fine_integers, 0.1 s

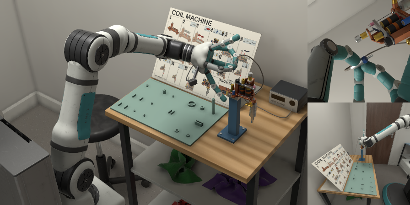R 671 -115 286, 41 -90 -13, 90 42 -12, 7, tips 0 -11 131, 111 -36 130, 6 10 132, -6 10 132, -112 -37 130. Base. Camera -444 -944 1162, 54 60 -59, 71 -70 -6
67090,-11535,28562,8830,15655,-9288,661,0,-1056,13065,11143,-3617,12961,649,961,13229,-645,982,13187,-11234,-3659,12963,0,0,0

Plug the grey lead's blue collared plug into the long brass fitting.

66687,-10436,26115,8279,14410,-8441,0,0,17,12218,11168,-3619,12940,136,224,12602,-152,240,12567,-11346,-3666,12840,18,-1,1
